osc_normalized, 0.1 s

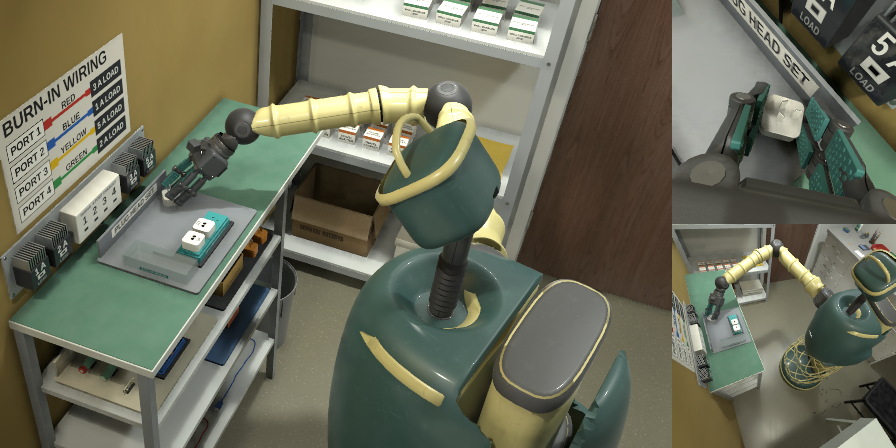R 852 -236 42, 42 59 -69, 81 -58 0, 41. Base. Camera -231 854 1203, 39 -67 -63, -82 -56 9

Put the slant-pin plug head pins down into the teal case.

[-0.005, 0.001, 0.020, -0.055, 0.060, -0.099, 0.97, 0.000, 0.000, 0.000]
